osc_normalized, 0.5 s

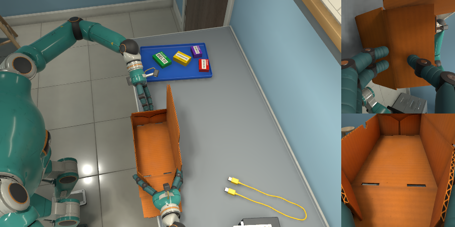R 528 -168 25, -2 97 -25, 100 3 1, 126, tips 0 -85 141, 12 69 148, -12 67 145. L 526 64 89, 12 -86 -49, -21 -51 84, 27, tips 0 22 145, 12 -22 146, -12 -21 147. Base. Camera 466 -568 991, 13 54 -83, 98 -21 1

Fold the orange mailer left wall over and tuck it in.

[0.000, 0.000, 0.000, 0.000, 0.000, 0.000, -0.93, 0.000, 0.000, 0.000, 0.000, 0.000, 0.000, 0.000, 0.000, 0.000, 0.007, -0.083, -0.212, -0.163, 0.007, -0.035, 0.56, 0.000, 0.006, 0.005, 0.000, 0.000, 0.000, 0.000, -0.008, 0.003, 0.000, 0.000, 0.000]
